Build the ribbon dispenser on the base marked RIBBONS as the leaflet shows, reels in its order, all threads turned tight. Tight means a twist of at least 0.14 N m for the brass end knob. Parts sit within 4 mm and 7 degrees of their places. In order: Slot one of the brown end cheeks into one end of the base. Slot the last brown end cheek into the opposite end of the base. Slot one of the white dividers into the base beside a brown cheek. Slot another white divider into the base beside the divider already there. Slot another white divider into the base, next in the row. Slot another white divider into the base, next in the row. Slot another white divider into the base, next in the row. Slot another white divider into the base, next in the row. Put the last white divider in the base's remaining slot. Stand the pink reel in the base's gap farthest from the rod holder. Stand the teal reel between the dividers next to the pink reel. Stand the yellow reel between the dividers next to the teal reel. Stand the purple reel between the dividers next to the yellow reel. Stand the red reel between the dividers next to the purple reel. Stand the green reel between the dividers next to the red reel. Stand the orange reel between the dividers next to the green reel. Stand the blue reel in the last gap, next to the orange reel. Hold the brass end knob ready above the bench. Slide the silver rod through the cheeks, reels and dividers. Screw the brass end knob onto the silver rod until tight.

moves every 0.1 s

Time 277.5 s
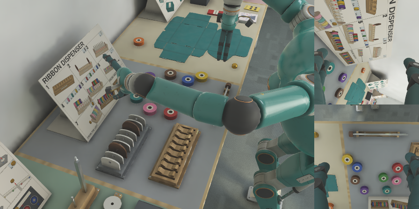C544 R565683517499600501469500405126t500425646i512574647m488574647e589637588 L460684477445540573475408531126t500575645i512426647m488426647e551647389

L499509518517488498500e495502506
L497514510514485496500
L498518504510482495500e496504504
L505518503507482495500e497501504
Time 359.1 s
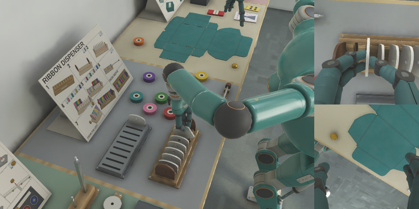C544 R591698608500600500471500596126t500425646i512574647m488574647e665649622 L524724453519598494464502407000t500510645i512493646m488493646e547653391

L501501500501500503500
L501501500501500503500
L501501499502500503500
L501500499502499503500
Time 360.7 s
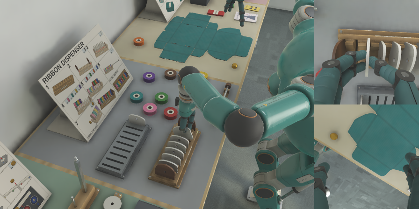C544 R591698608500600500471500596126t500425646i512574647m488574647e665649622 L525725452500600501464501407000t500510645i512493646m488493646e553653384

L501500500502500503500
L501500500501500503500
L501501500501500503500
L501501500501500503500
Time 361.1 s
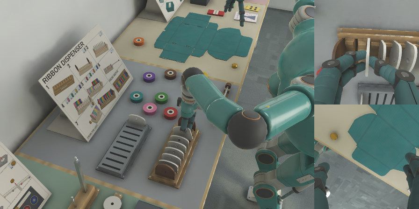C544 R591698608500600500471500596126t500425646i512574647m488574647e665649622 L526725452496600503464502407000t500510645i512493646m488493646e554653382

L501501499501500503500t500484492i500510496
L500501499501500503500
L500500500
hold
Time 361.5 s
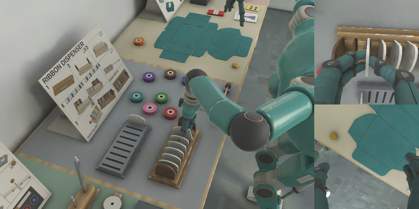C544 R591698608500600500471500596126t500425646i512574647m488574647e665649622 L526726452492600505464502407000t500510645i512493646m488493646e556653380

hold
L500500500
L500500500501500501500
L501501498503500504500
L501503497504500506500
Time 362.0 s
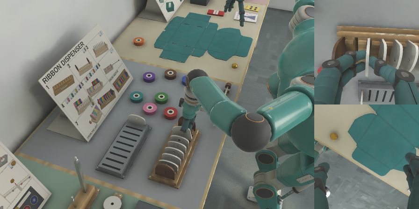C544 R591698608500600500471500596126t500425646i512574647m488574647e665649622 L526726452491599506464502407000t500510645i512493646m488493646e557653379

L501503498504500506500
L501502499503500506500
L500501500502500505500
L500502500502500504500
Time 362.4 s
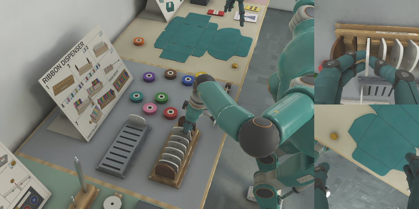C544 R591698608500600500471500596126t500425646i512574647m488574647e665649622 L526727452481598511463504407000t500510645i512493646m488493646e560653376

L501503499501500504500
L502503499501500504500
L502504499502500504500
L502504499502500504500
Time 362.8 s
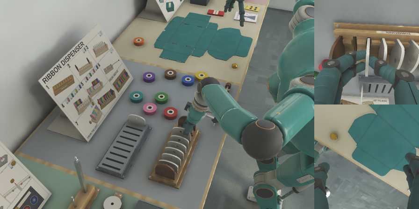C544 R591698608500600500471500596126t500425646i512574647m488574647e665649622 L526728451475596513463503407000t500510645i512493646m488493646e562653374

L503505499502500504500
L503505499501500504500
L502505499501500503500
L501504500
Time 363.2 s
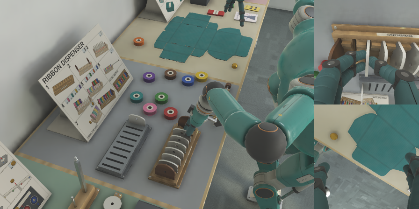C544 R591698608500600500471500596126t500425646i512574647m488574647e665649622 L527730451470594515463503407000t500510645i512493646m488493646e564654373

L501503500
L500503500
L500502500
hold
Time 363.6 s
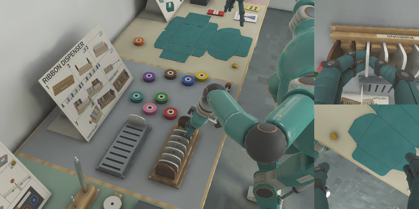C544 R591698608500600500471500596126t500425646i512574647m488574647e665649622 L527731451470594516463503407000t500510645i512493646m488493646e563654373

hold
Lt500506500i500495500m500495500
Lt500507499
hold
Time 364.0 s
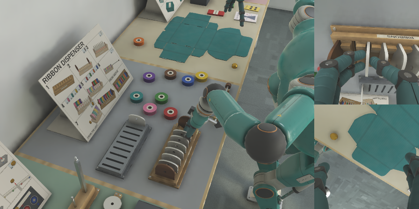C544 R591698608500600500471500596126t500425646i512574647m488574647e665649622 L527731451470594516463503407008t500515644i512490646m488490646e563654373

Lt500504500i500495500m500495500
Lt500500501i500494500m500494500
Lt500498501i500496500
Lm500497501
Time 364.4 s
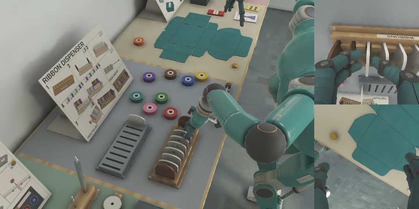C544 R591698608500600500471500596126t500425646i512574647m488574647e665649622 L527731451470594516463503407014t500515645i512484646m488484646e563654373

hold
hold
hold
L504488498t500511501i500492501m500492500
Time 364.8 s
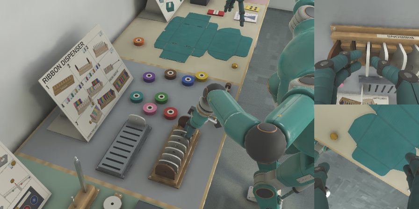C544 R591698608500600500471500596126t500425646i512574647m488574647e665649622 L528731451470594515463503407014t500515645i512484646m488483647e563654373

L506477496500499499500t500519501i500483501m500484500
L504472497500495499500t500526500i500476500m500477500
L498473500500491498500t500527500i500473500m500473500
L489481505500485496500t500523499i500477499m500477499e489492511
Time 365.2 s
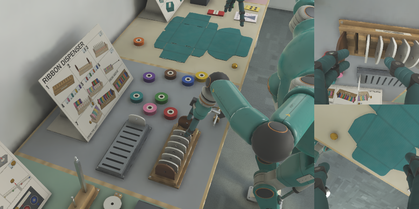C544 R591698608500600500471500596126t500425646i512574647m488574647e665649622 L528719450471595513472505404069t500544646i512458647m488458647e566651371

L481490509500480495500m500485499
L478494510500477495500
L478496510501477495500t500502500i500497500m500497500
L477495510502477495500
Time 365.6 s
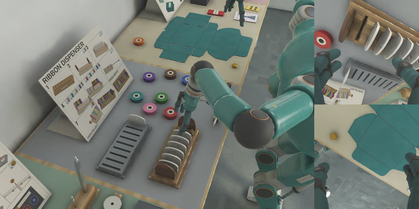C544 R591698608500600500471500596126t500425646i512574647m488574647e665649622 L519717454476597505506507400089t500554645i512447646m488447646e557650380

L477495510503477496500
L477495510503477496500
L478496510503478496500
L477496510503478496500
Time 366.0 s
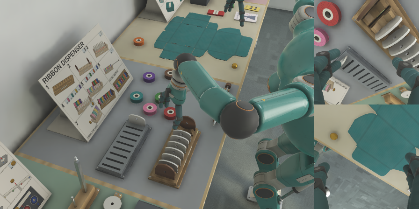C544 R591698608500600500471500596126t500425646i512574647m488574647e665649622 L509714459481598502539510409090t500554645i512447647m488447646e550650388

L476498510503477496500e487498520
L476500510502477496500
L474502511501478496500
L473505512501478496500
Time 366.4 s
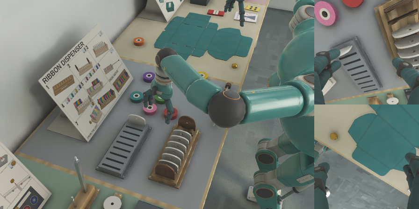C544 R591698608500600500471500596126t500425646i512574647m488574647e665649622 L498715463488599499569508428090t500554645i512447647m488447646e544650398

L473506512502477496500
L473506511502477496500
L473505511502478496500
L473505511503478496500
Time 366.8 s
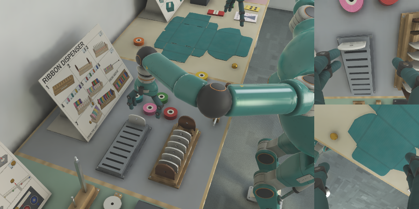C544 R591698608500600500471500596126t500425646i512574647m488574647e665649622 L487717468495600500589504455090t500554645i512447647m488447646e538654410

L474505511503479496500e491506528
L479505509502483498500
L485503506502488499500
L493502503501493499500
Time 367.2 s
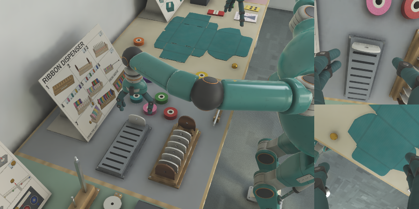C544 R591698608500600500471500596126t500425646i512574647m488574647e665649622 L479719472500600503597501477090t500554645i512447647m488447646e535657420

hold
L500500500500500501500
hold
hold
